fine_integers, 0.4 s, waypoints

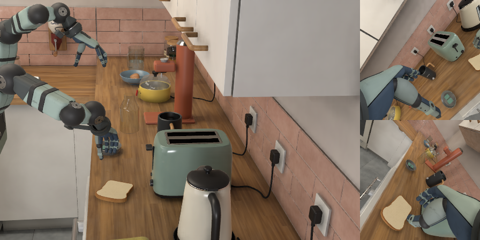R 507 -288 165, 0 0 -100, 41 91 0, 38, tips 13 14 104, 18 65 105, 3 65 105, -10 65 102. L 460 -16 383, 0 0 -100, -100 0 0, 81, tips 13 10 103, 18 -89 104, 3 -89 105, -11 -90 102. Camera 525 -1708 869, 14 91 -38, 99 -14 4
50693,-28791,16523,6559,30685,-41,3807,1270,1419,10420,1763,6466,10518,343,6506,10490,-1043,6513,10229,45963,-1620,38290,22201,-22224,-47,8060,1261,1028,10332,1775,-8899,10427,337,-8948,10526,-1056,-9014,10208

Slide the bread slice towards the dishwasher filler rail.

52760,-26688,10210,1773,31330,114,3816,1309,1398,10456,1759,6473,10515,339,6446,10536,-1046,6494,10226,45968,-1606,38311,22209,-22222,-17,8060,1261,1028,10332,1775,-8899,10427,337,-8948,10526,-1056,-9014,10208
